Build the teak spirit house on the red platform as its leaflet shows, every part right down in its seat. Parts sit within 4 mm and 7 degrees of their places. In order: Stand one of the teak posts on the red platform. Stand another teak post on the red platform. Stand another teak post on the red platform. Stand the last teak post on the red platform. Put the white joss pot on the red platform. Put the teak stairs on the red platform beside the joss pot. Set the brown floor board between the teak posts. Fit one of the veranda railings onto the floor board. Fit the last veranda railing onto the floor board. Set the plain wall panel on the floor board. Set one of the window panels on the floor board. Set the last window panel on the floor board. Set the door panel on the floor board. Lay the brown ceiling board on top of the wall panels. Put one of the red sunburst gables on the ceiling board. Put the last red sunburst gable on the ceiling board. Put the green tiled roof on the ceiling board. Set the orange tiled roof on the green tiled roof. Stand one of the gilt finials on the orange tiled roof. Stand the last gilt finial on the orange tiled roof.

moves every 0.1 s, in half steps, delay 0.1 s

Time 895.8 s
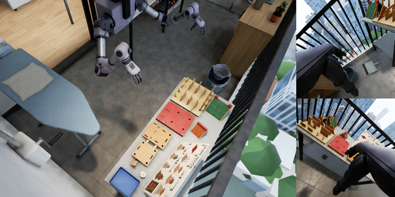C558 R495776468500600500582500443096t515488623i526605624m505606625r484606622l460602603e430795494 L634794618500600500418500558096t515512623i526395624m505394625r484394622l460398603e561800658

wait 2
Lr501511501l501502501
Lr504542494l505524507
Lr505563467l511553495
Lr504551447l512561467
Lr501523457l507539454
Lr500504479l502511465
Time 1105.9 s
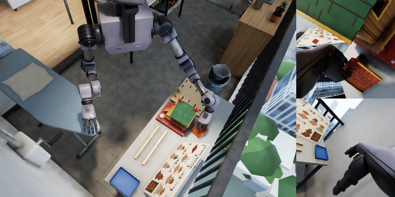C558 R435778371501591459533461414096t515488623i526605624m505606625r484606622l460602603e411770486 L623827396524594475572500569013t515467624i522439625m505439625r489460566l473462559e585758484

Lt500496500i500505500m500504500
Lt500497499i500502499m500501499
Lt501488496i500505498m500504498r500500498l500500498
Lt502480492i499509496m500507496r500500497
Lt503479492i499510496m500509496l500500497
L500494500i499511496m500510496r500500497
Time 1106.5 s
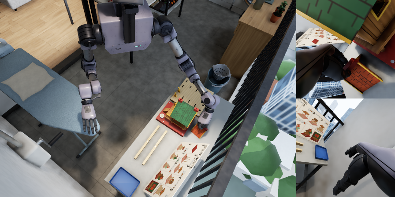C558 R435778371501591459533461414096t515488623i526605624m505606625r484606622l460602603e411770486 L623827396524594475572500569009t515465624i522441625m505440625r489460563l473462558e585758484

L500474500r500500497l500500498
L500454500l500500498
L502446500r500500497l500500498
L502452500
L500472500r500499497l500499498
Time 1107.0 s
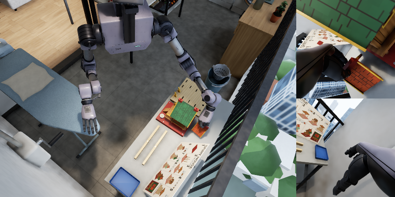C558 R435778371501591459533461414096t515488623i526605624m505606625r484606622l460602603e411770486 L624817396524594475572500569009t515465624i522441625m505441625r489460559l473462554e588756489

hold
L498500498
Lr500499499l500499498
hold
hold
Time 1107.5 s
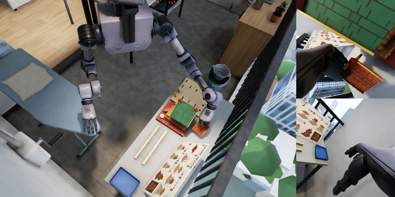C558 R435778371501591459533461414096t515488623i526605624m505606625r484606622l460602603e411770486 L623815396524594475572500569009t515465624i522441625m505441625r488458557l472461551e589756489

R500498500 L500496500
R500488500e500488500 L500488500e500488500
R500476500e500474500 L500476500e500474500
R500464500e500462500 L500464500e500462500
R500454500e500458498 L500454500e502458502
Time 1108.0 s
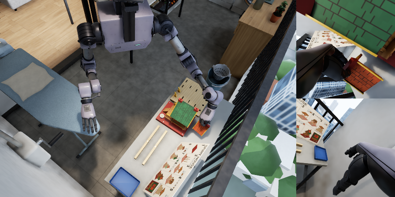C558 R435773371501591459533461414096t515488623i526605624m505606625r484606622l460602603e411766486 L623810396524594475572500569009t515465624i522441625m505441625r488458556l472460551e589751489

R500446500e499458494 L500444500e504454504
R500450500e500458496 L500448500e504456502
R500456500e500458500 L502456500e502458500
R500460500e500458500 L500460500e500458500
R500460500e500458500 L500458500e500458500
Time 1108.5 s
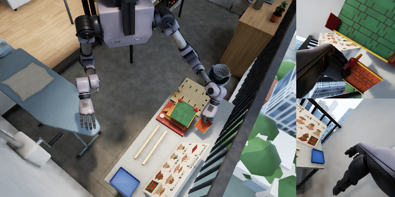C558 R435760371501591459533461414096t515488623i526605624m505606625r484606622l460602603e411754485 L623797396524594475572500569009t515465624i522441625m505441625r488458556l472460551e589740490

R500458500e500458500 L500458500e500458500
R500458500e500458500 L502458500e500458500
R500458500e500458500 L500458500e500458500
R500462500e502458500 L500460500e500460500
R500462500e502460500 L500462500e500460500
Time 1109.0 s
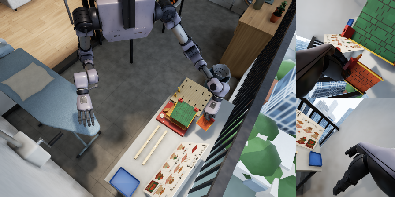C558 R435749371500591459533461414096t515488623i526605624m505606625r484606622l460602603e411743485 L623786396524594475572500569009t515465624i522441625m505441625r488458556l472460551e589728490

R500462500e500460500 L500460500e500460498
R500460500e500460500 L500460500e500460500
R500460500e500458500 L500460500e500458500
R500468500e502458504 L500468500e496460496
R500482500e501468506 L500480500e496472496
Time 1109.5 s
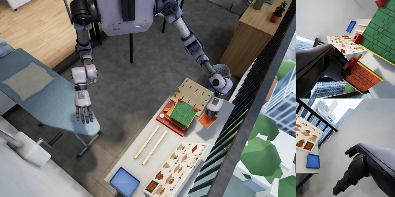C558 R435739371501591459533461414096t515488623i526605624m505606625r484606622l460602603e411732485 L623776396524594475572500569009t515465624i522441625m505441625r488458556l472460551e589718490

hold
hold
hold
hold
hold
L498472500
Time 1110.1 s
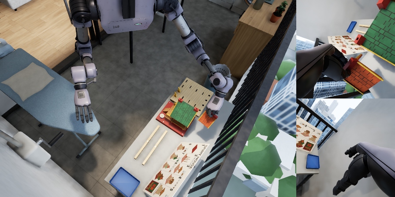C558 R435738371501591459533461414096t515488623i526605624m505606625r484606622l460602603e411730486 L623775396524594475572500569009t515465624i522441625m505441625r488458556l472460551e589716489

L494444499
L486426499500498500500
L472422500
L456434502500494502500
L441454507500492502500
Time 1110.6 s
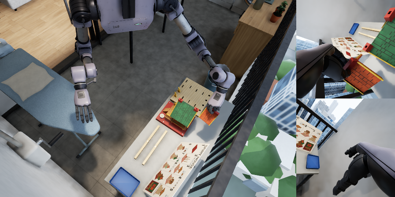C558 R435738371501591459533461414096t515488623i526605624m505606625r484606622l460602603e411730486 L619759396524594476571500570009t515464624i522441625m505441625r488458556l472460551e592713497

L430474520500492502500
L425490532498490502500t501481493i499512496r500499499l500499500
L420510543498490502500
L417528551500490502500
L425538550500490502500
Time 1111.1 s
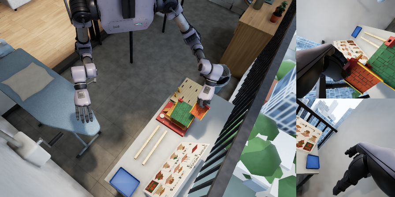C558 R435738371501591459533461414096t515488623i526605624m505606625r484606622l460602603e411730486 L599756404525594477564501577009t514465624i521441625m505441625r488457556l472460551e584718512

L436542543498492500500
L455540530
L475534516
L492518505
hold
